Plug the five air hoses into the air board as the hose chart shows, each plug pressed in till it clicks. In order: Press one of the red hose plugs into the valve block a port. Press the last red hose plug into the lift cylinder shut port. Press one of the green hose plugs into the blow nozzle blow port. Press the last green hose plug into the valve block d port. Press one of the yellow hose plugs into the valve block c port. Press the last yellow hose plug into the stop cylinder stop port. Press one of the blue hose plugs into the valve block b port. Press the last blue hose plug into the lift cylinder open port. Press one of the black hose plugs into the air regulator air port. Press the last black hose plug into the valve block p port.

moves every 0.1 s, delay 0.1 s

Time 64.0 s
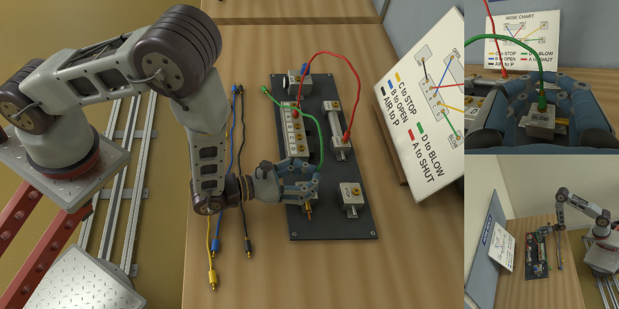C551 R547683378598502520520500402001t518491643i518508642m482512643r482488643e480587368

hold
hold
R500507501
R500502501
R500499500
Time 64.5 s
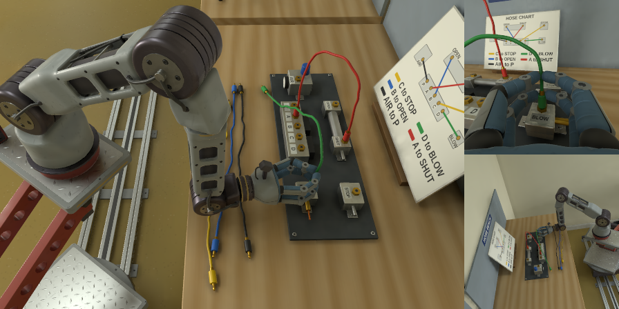C551 R547683378598502520520500402001t518491643i518508642m482513643r482488643e480587368

R500497500
R500497500
Rm500455466
R500497500
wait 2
R500498500t500527483i500463473m500458471r500541471
R500499501t500513493i500479489m500474487r500525487
R499499501t500496501i500502501m500498500r500502500
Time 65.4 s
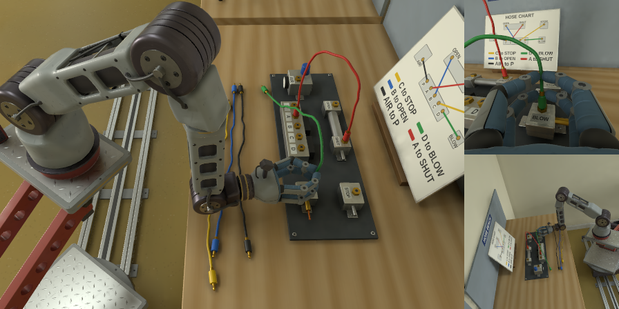C551 R547682378598503519519500402001t518491643i518508642m482513644r482488644e479586368

R496497501499500500500t500490504i500512504m500507503r500492503
R486490502496501503500t500489504i500514505m500507503r500491503
R476482506491501505500t500491503i500512504m500507502
R475474516479498505500t500494501i500508501m500506501r500493501
R480470526467494504500t500497500i500503500m500504500r500497500
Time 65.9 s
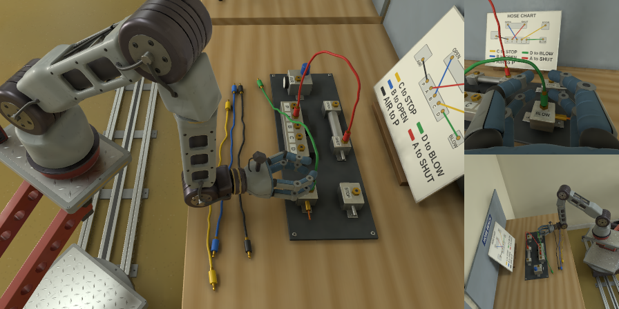C551 R541678379598508518519494402024t518480647i518520647m482520647r482480647e475578370

R485470530461490503500
R490473530460489501500
R492475530460488500500
R493476530460487499500
R494476528461485498500
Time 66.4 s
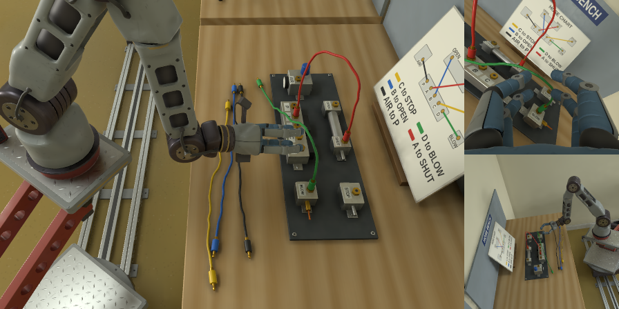C551 R534663395594526522534435432030t518477647i518523647m482523647r482477647e455555386

R495477528461484497500
R495477528462484496500
R495478527462484496500
R495477526462483496500
R495477526462482496500
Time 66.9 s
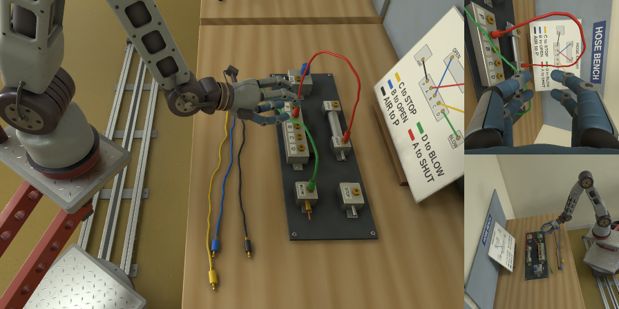C551 R530651410589538525538408504030t518477647i518523647m482523647r482477647e434542398

R495479527463481495500
R495481528464480496500
R494485530464479497500
R494488531465478497500
R495495534466477499500
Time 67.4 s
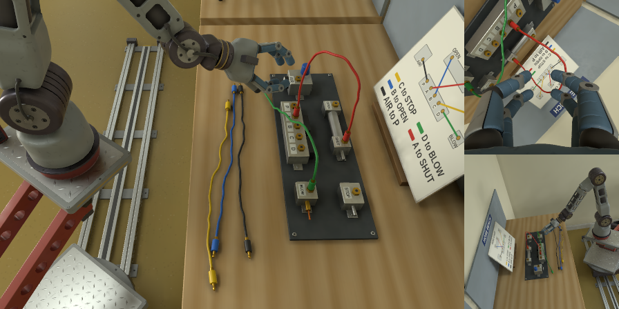C551 R527641425583550526517434573030t518477647i518523647m482524647r482477647e415536403

R496499535467477501500
R496505530475481503500
R497508524483487504500
R498511520487490505500
R498511520488490505500
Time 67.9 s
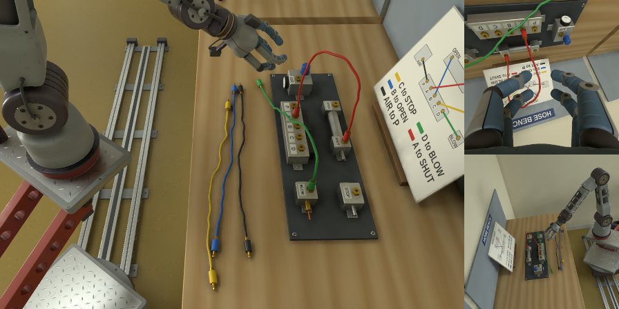C551 R525641441572565525485479597030t518477647i518523647m482524647r482477647e413536407

R498510519488490505500
R498511517489491505500
R499510514491492504500
R499511512491493504500
R499511511491493504500
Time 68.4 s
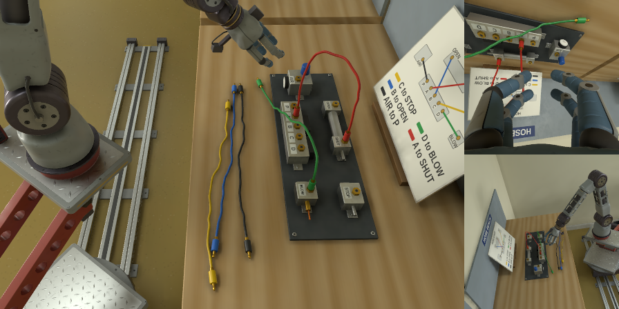C551 R524647450561576522469498595030t518477647i518523647m482524647r482477647e419538411

R499510511492493504500
R499510511492493504500
R500510511491494504500
R500514514488489505500
R500520520480478507500
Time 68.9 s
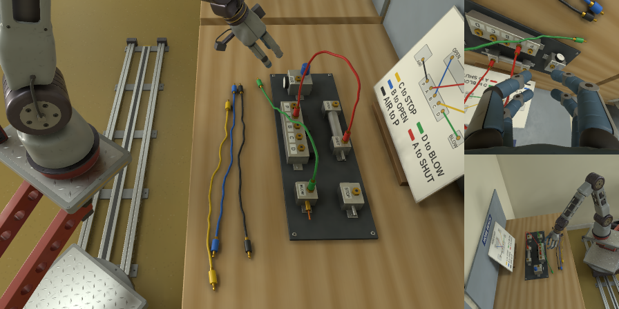C551 R523653456552584515457510590030t518477647i518523647m482524647r482477647e425540416

R501526525474469509500
R502527527473466511500
R503527527474464513500
R504529528475463514500
R505531528478463515500
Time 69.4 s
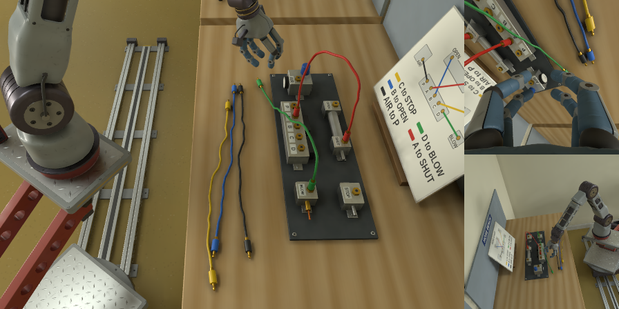C551 R523666468532595498415529544030t518477647i518523647m482524647r482477647e440549430

R505535528480463517500
R505538524483466517500
R504538516488476514500
R504531507492487510500
R502517502496494505500
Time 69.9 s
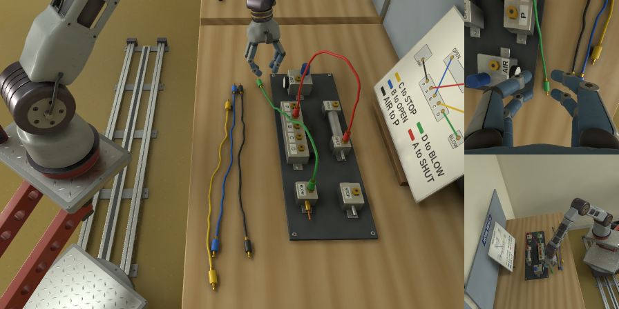C551 R525685481510597478403505478030t518477647i518523647m482524647r482477647e457569449

hold
R500498500501500499500
R500500500
hold
hold
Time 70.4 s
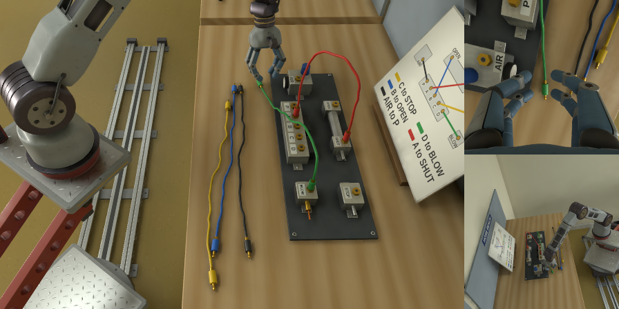C551 R525690481507597475404500473030t518477647i518523647m482524647r482477647e460573451

hold
R499501498507502502500
R497504495514504503500
R497511494516505504500
R497520495514505504500
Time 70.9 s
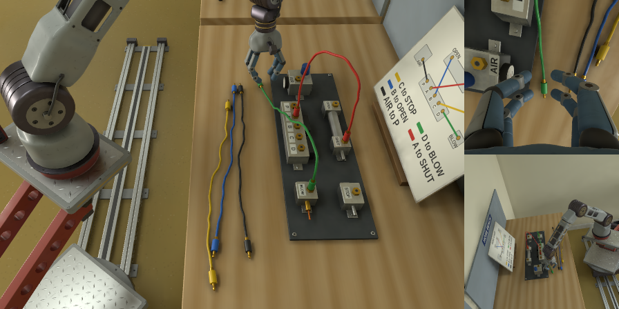C551 R524691480504599488403501477030t518477647i518523647m482524647r482477647e460571447

R499525496509503502500
R499524498505501501500t500501500i500499500m500498500r500501500
R500521500t500502500
R500514500t500503500i500497500m500497500r500502500
R500509500t500502500i500495499m500495499r500505499
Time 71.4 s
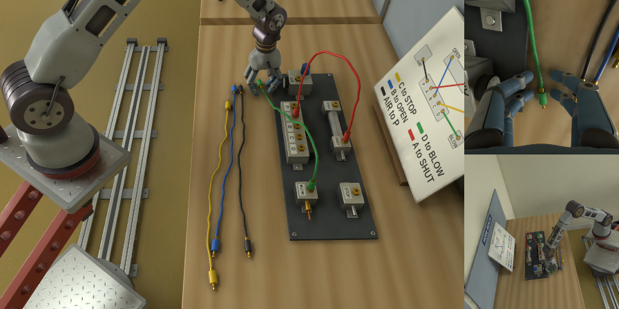C551 R524703479500600500402500480025t518481646i518522647m482522647r482478647e465574444

R500507500i500498500m500497500r500502500
Ri500498500m500498500
Rt500508498i500489497m500489497r500510497
Rt500516494i500476491m500476491r500523491
Rt500525488i500465482m500465482r500534482
Rt500531481i500459470m500456469r500543469
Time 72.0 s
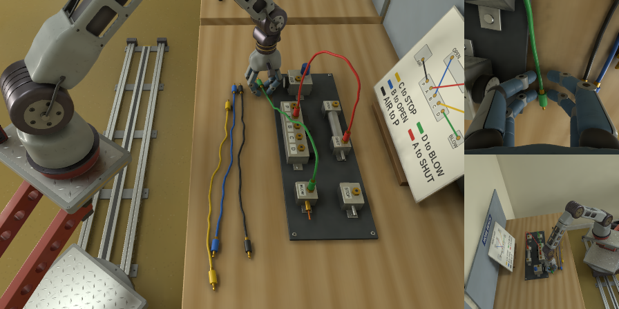C551 R524703479500600500402500480009t518487644i518512644m482514644r482486645e466575444

Rt500531479i500459468m500454465r500545465
Rm500455466r500544466
hold
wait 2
R500485498499500498500
R501466493496498495500
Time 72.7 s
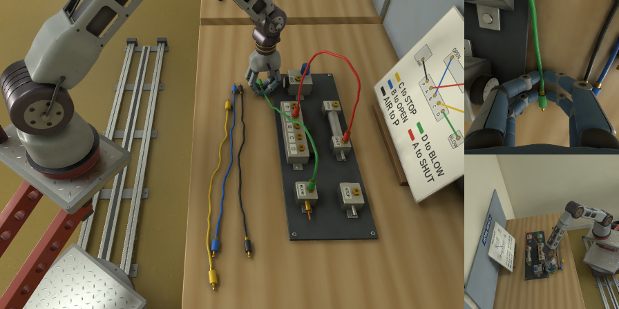C551 R524704479500600500402500480002t519491643i518509643m482513643r482488643e466575444

R503453483487493491500
R506454474476490489500
R509460465468490486500
R511468459464490484500
R511476456462490483500
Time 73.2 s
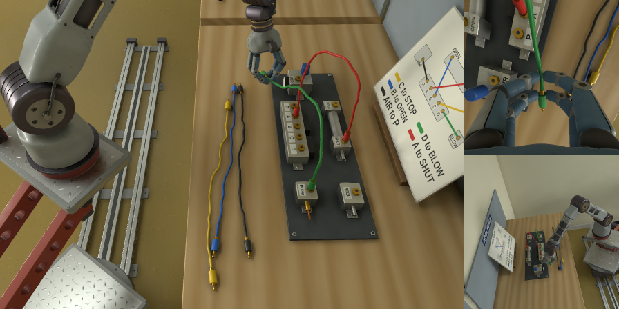C551 R527683468519594471406508466002t519491643i518509643m482513643r482488643e455564444

R511482454462489482500
R511487453462487481500
R511490452464486480500
R511492451467483481500
R512494449471481482500
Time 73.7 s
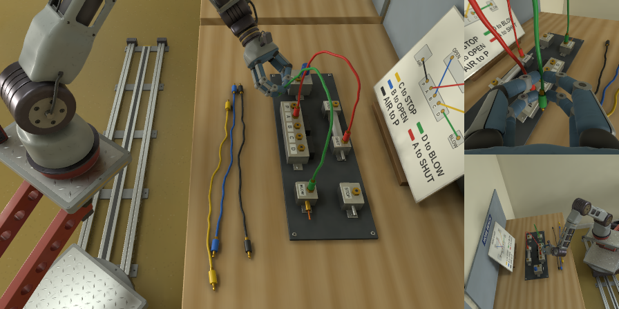C551 R534672441555546430419506441002t519491643i518509643m482513643r482488643e455567450

R513497448478480483500
R514500450485481486500
R514506459492488490500
R514510472497495494500
R509508486
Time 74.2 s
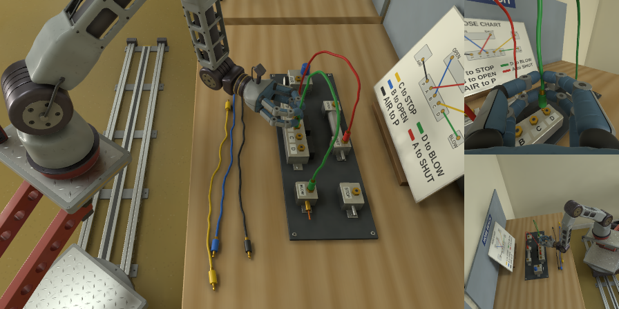C551 R542670416582504443443501418002t519491643i518509643m482513643r482488643e469576440

hold
R500500499
R500500499500500500500
hold
hold
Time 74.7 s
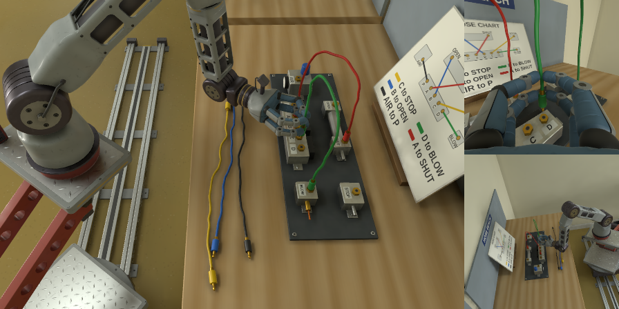C551 R544672412583502444444501417002t519491643i518509643m482513643r482488643e473578438

R500509499500500499500
R501517498
R502516497
R503510497
R503509498
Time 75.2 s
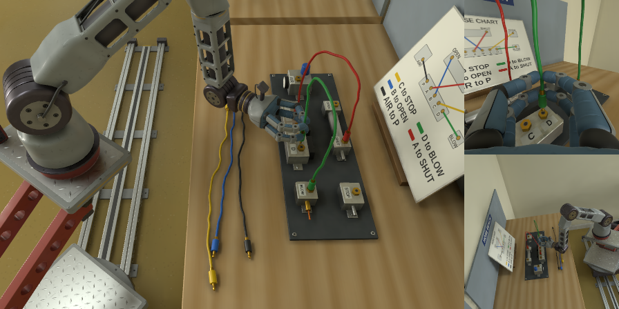C551 R544677411583501444444502417002t519491643i518509643m482513643r482488643e476583439

R502508499
R501507499
R501507500
R500505500
R500504500
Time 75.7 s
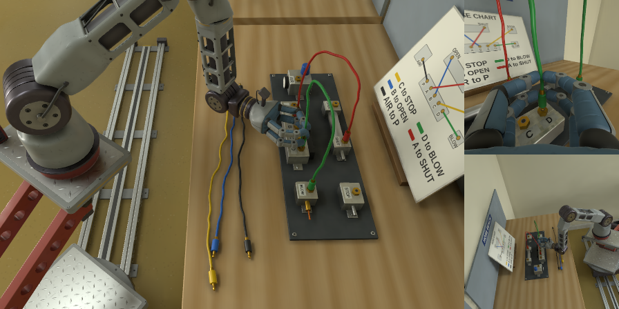C551 R545680411583501444444502417002t519491643i518509643m482513643r482488643e478587439

hold
R500502500
hold
hold
R500504500
R500507500
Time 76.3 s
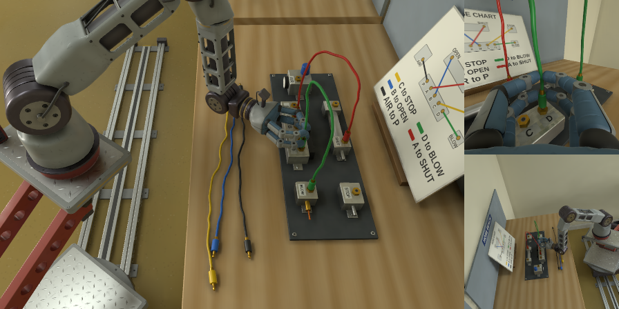C551 R545681411583501444444502417002t519491643i518509643m482513643r482488643e479587439

R500510500
R499513500
R499514500
R500512500
R500512499501500501500
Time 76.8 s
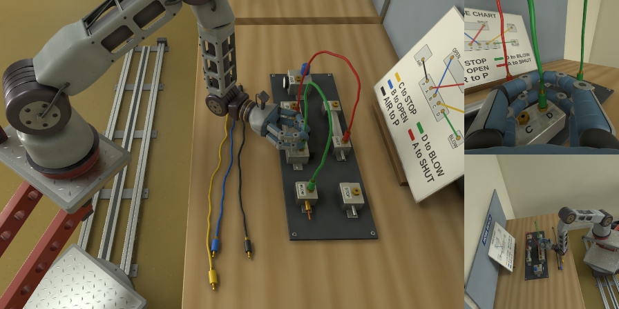C551 R545683411583500444444502417002t519491643i518509643m482513643r482488643e480590440

R500512499
hold
hold
R500507499
R500502499
R500500499
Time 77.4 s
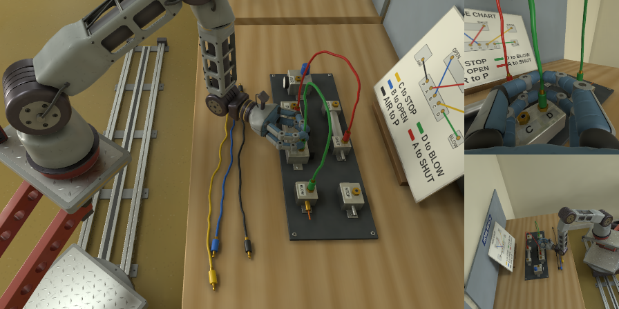C551 R545683411583500444444503417002t519491643i518509643m482513643r482488643e480590440

R500498499
R500497500
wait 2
R500499500t500527483i500462473m500458471r500541471
R500499501t500513494i500478489m500474488r500525488
R499499501t500496501i500501501m500497500r500502500
R497499503t500490504i500510504m500506503r500493503
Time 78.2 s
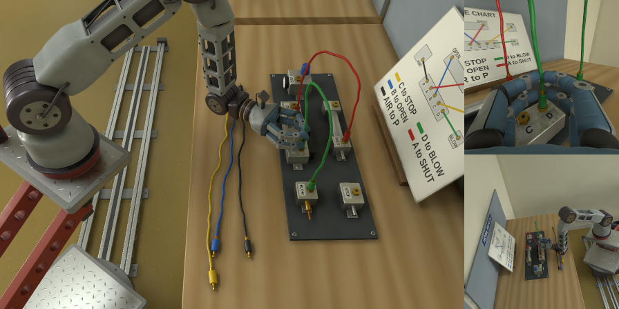C551 R545683411583501444444502417002t519491643i518509643m482513644r482488644e479589439

R486496511499498503500t500489503i500513504m500507502r500492502
R475492520499499507500m500506502r500493502
R470492526503509511500t500494501i500508501m500506501r500493501
R470494529509520514500t500497500m500504500
R471495531518525517500
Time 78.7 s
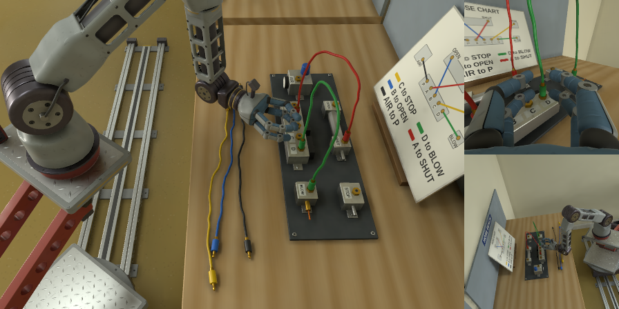C551 R536680418580509441441498419026t519479647i518521647m482521647r482480647e471582446

R472496529526526517500r500499500
R473497527531524517500
R475499525535522516500
R475500524538521515500
R474502523539520513500
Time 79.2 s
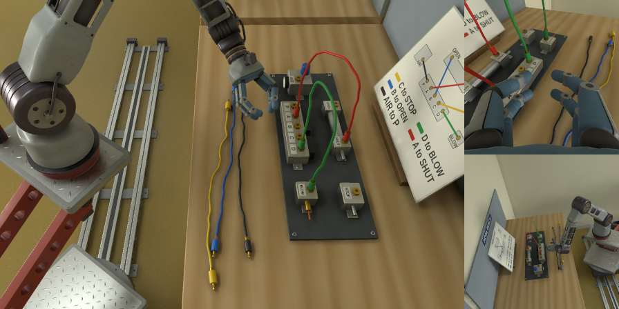C551 R520680433540560431412505453030t519477647i518523647m482523647r482477647e453563445

R473503524539519511500
R472506525539519510500
R471511526537519508500
R472516525533518506500
R479522519521512505500
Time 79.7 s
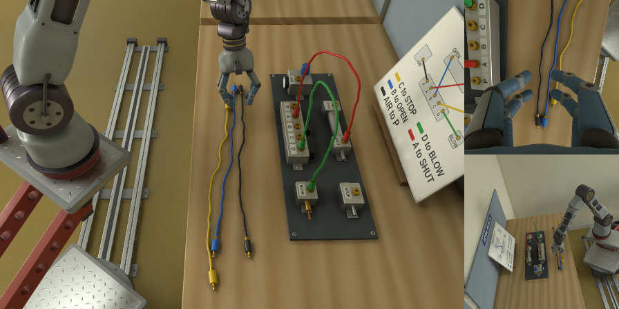C551 R503684447508598480401506492030t519477647i518523647m482523647r482477647e444551430

R488524512510506505500
R494518507
R498506502
hold
hold
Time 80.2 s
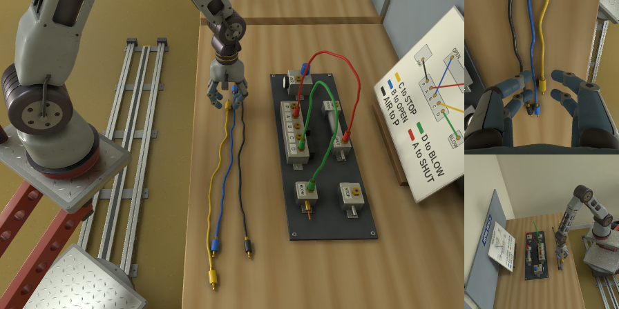C551 R496693454500600500400500504030t519477647i518523647m482523647r482477647e448553429

hold
R496506498t500502499i500497499m500498499r500503499
R493513496t500505499i500492498m500493498r500508498
R494515497500501500500t500501500i500498500m500499500r500502500
R496514498t500504499i500494499m500494499r500506498
R498512499t500498501i500503501m500502501r500497501
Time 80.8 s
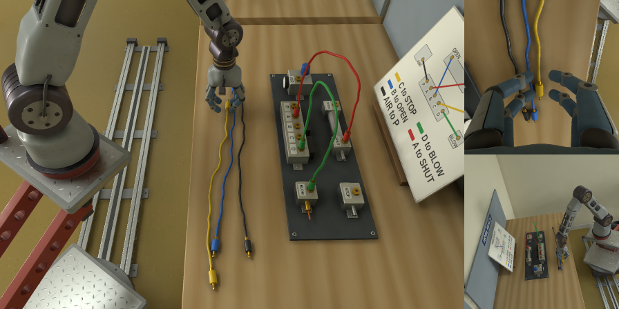C551 R494697453500600500400500505022t519481646i518519646m482519645r482482646e449554430

R498509500
R496507500
R494506500
R494507500
R495508500t500501500i500499500m500499500r500501500
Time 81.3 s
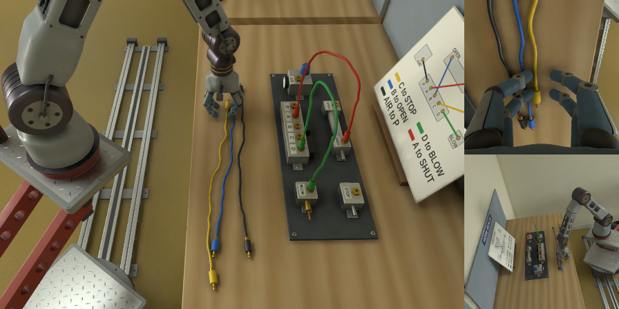C551 R493701453501600500400501505026t519479647i518521647m482521646r482477647e451556432

R497510500t500504499i500495499m500495499r500507499
R499508500t500507497i500490497m500491497r500511497
R500507500t500508497i500490497m500490497r500511497
Rt500507498i500490497m500491497r500509497
Rt500506499i500493498m500493498r500507498
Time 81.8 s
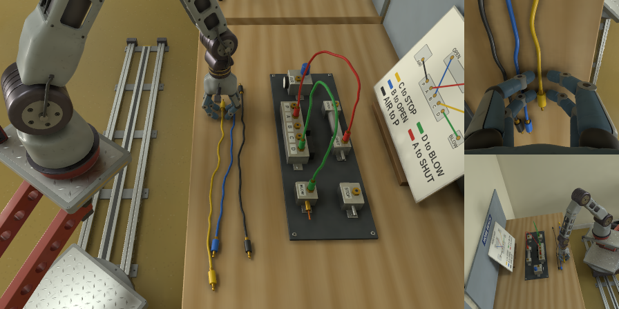C551 R492703453501600500400501505015t519483645i518514644m482514644r482484644e452557433

Rt500506499i500494498m500492498r500509498
Rt500506499i500494498m500490497r500510497
Rt500506499i500493498m500489497r500512497
Rt500507498i500492497m500487496r500514496
Rt500508497i500490496m500485495r500515495
R499502499t500509497i500488495m500484494r500517494
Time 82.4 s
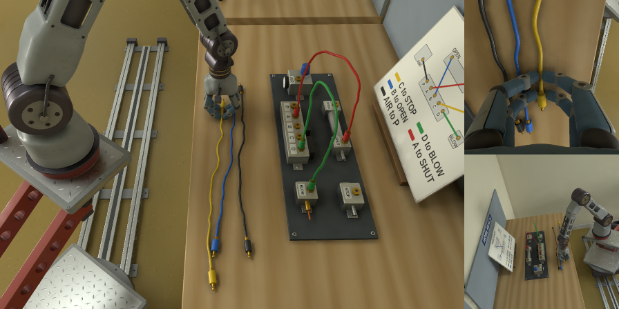C551 R492703453501600500400501505003t519489644i518508643m482513644r482486644e452557432

R500488498500499498500t500510496i500487494m500482493r500518493
R503470497499497496500t500511495i500485493m500481492r500520492
R512457493492491494500t500513494i500483492m500479490r500521490
R523456489482484494500i500482492m500478490r500523490
R530460485473482493500t500514494i500481491m500476489r500524489
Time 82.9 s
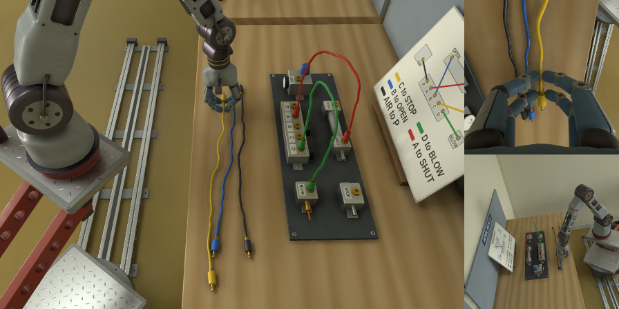C551 R494693451507600496400507498003t519490644i518508643m482512645r482486645e445551429

R535467482468482490500t500515493i500480489m500475488r500525488
R537475481466484488500t500517492i500478488m500474487r500526487
R537481481465485486500t500518491i500477487m500472486r500528486
R536485482464485485500i500476486m500471485r500529485
R535488482464486483500t500519490i500474485m500470484r500530484
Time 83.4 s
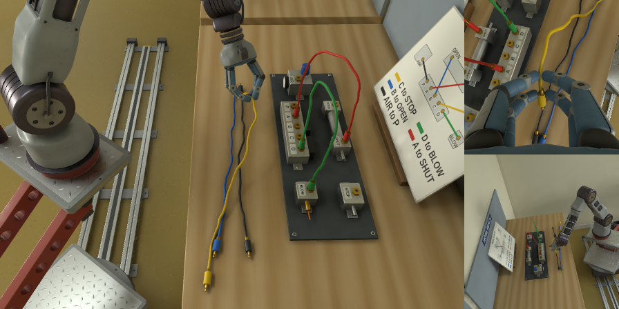C551 R513676440532580449409512461002t519490645i518508644m482512645r482486645e443553437

R535492481465485481500t500520489i500473484m500469482r500531482
R535495479467483481500t500521488i500472483m500468481r500533481
R536498476470482480500t500522488i500471482m500467481
R535501475475482480500m500466480r500534480
R530507478484488486500t500523487i500469481m500465479r500535479
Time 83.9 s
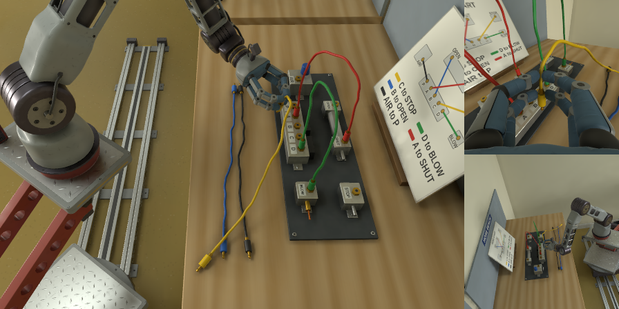C551 R533669429568524431428506431002t519490645i518508644m482512645r482486645e458569448

R523511482492494492500t500524486i500468479m500464478r500537478
R513508489496498496500m500464477r500537477
R504504496t500525485i500466478m500463476r500538476
Rt500526484i500465476m500462474r500539475
Rt500527483i500465475m500461473r500540473
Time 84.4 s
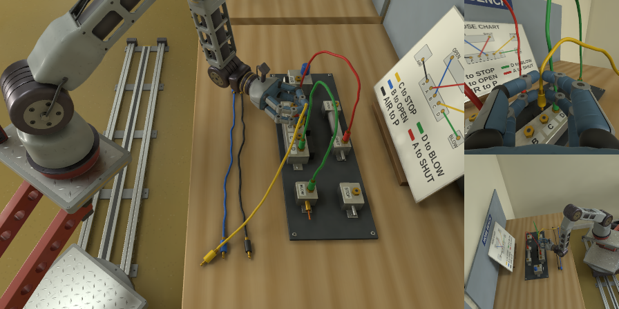C551 R544672421578502437437504422002t519490645i518508644m482512645r482487645e470580446

Ri500464474m500460472r500541473
Rt500528482i500463473m500459471r500542472
Rt500529481i500462472m500458470r500542470
Ri500461471m500458469r500543470
R500501500t500530480i500461470m500457468r500544468
R499508500499500501500i500460469m500456467
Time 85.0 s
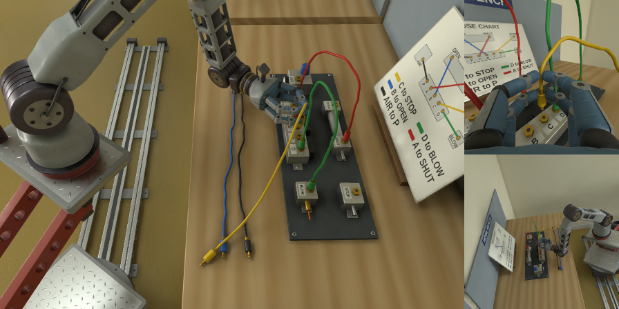C551 R544672421578502437437504422002t519490645i518508644m482512645r482487645e470580446

R499515500498500503500t500531479i500459468m500455466r500545467
R501515500t500532478i500458466m500455464r500546465
R502511498m500454463r500547464
R503508497t500533477i500457465r500547463
R502507498i500457464m500453462
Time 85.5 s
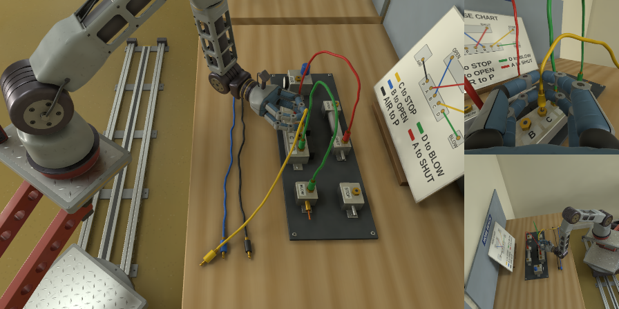C551 R544678421578503437437501422002t519491645i518508644m482511645r482487645e473585447

R501508500
R500507500
R500506500
hold
hold
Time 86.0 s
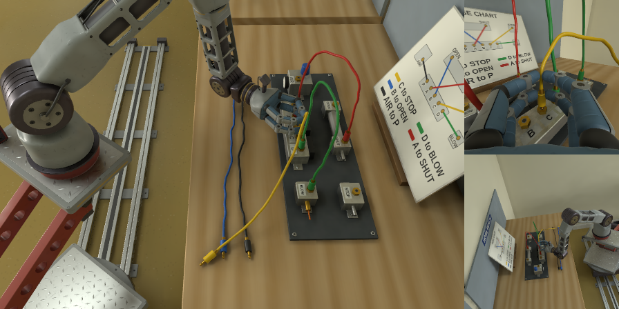C551 R545681421578503437437502422002t519491645i518508644m482511645r482487645e474587447

hold
R500502500
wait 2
R500505500
R500508500
R500511500
R500513500
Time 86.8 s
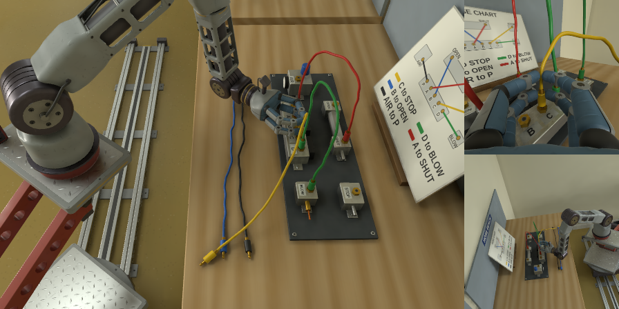C551 R545682421578503437437502422002t519491645i518508644m482511645r482487645e475588448

R500515500
R500514500
R500512499
hold
hold
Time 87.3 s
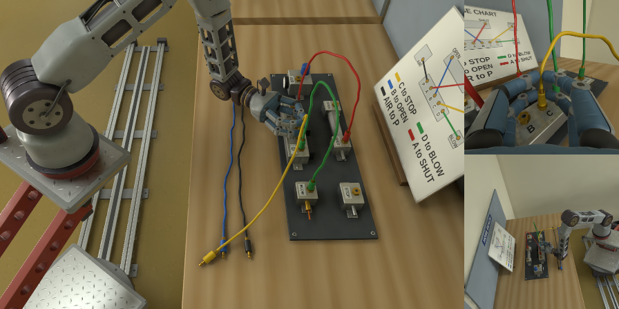C551 R545683421578502437437502422002t519491645i518508644m482512645r482487645e476590448

R500507499
R500503499
R500500499
R501498499
R501498499
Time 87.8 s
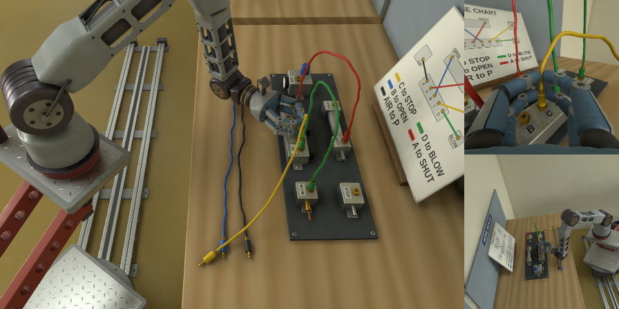C551 R545683421578503437437501422002t519491645i518508644m482511645r482487645e475589448

hold
R500498500
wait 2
R500499500t500530480i500460469m500456467r500544468
R500500501t500516491i500477486m500473485r500528485
R499500501t500498500i500501500m500498499r500504499
R497498502t500491502i500511503m500507502r500494502
R487490505501499501500t500490502i500513503m500508501r500493501
R476481505504499500500t500493502i500510503m500505501r500496501
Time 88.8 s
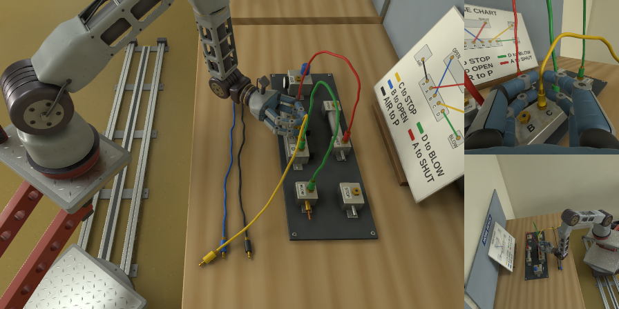C551 R543682421578504437437501422011t519486646i518512645m482515646r482484646e475589448

R469470496514506496500t500496500i500506500m500505500r500496500
R469462484524514491500t500496500i500505500m500505500r500496500
R472460476529519487500m500504500
R477463474531521484500i500502500
R480466473531522482500
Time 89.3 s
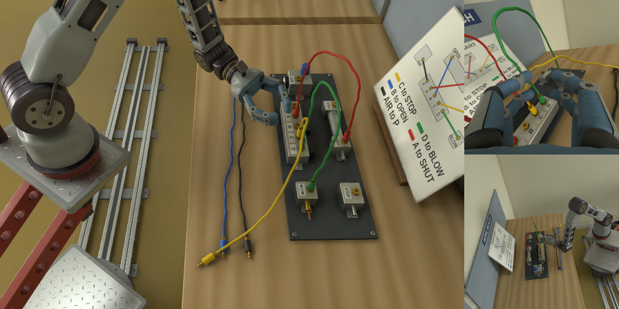C551 R528664415566518427427537443029t519478647i518523647m482522647r482478647e459567443

R482468473530523481500
R483470473529523481500
R484471474529523481500
R484473475528523480500
R484474476527524480500
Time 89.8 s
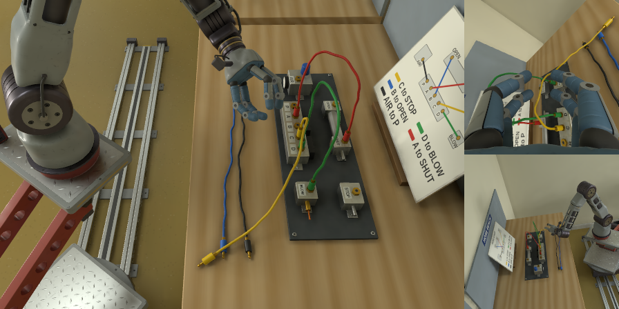C551 R517648400544542420438578507030t519477647i518523647m482523647r482477647e441548426

R484477475526525480500
R483480473526526480500
R482485472525527480500
R481490470523528481500
R482499470522530483500
